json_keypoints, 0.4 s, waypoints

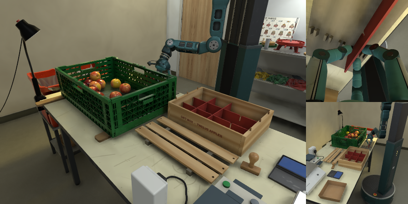R 339 -125 61, 0 0 -100, -90 -43 0, 24, tips 0 -21 152, 17 10 152, -18 10 152. Base. Camera 755 1016 532, -26 -85 -45, -96 30 0
{"arm": {"points": [338.7, -125.5, 181.4, 358.6, -115.8, 61.4, 318.8, -134.8, 61.3], "thumb": [0.0, -20.5, 152.5], "index": [17.5, 10.1, 152.5], "middle": [-17.6, 10.1, 152.1]}, "base": [0.0, 0.0, 0.000]}

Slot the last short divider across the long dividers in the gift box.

{"arm": {"points": [338.5, -125.6, 181.4, 354.3, -118.0, 61.4, 323.0, -132.9, 61.3], "thumb": [0.0, -15.2, 152.4], "index": [13.5, 7.1, 152.5], "middle": [-13.6, 8.2, 152.1]}, "base": [0.3, 0.0, 0.000]}
